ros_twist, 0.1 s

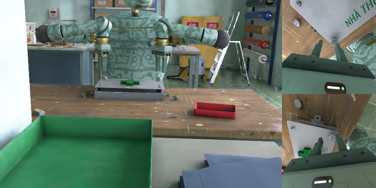R 368 -145 119, 0 0 -100, -90 -44 0, 42. L 367 150 118, 2 0 -100, -83 -56 -2, 42. Base. Camera 1954 113 377, -97 -4 -24, -4 100 2

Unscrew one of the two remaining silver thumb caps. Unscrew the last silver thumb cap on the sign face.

right_twist: {linear: {x: -0.039, y: 0.025, z: -0.086}, angular: {x: -0.03, y: -0.01, z: -1.38}}
right_gripper: {position: 0.042}
left_twist: {linear: {x: -0.039, y: -0.021, z: -0.084}, angular: {x: 0.03, y: 0.01, z: -1.66}}
left_gripper: {position: 0.042}
cmd_vel: {linear: {x: 0.000, y: 0.000}, angular: {z: 0.00}}
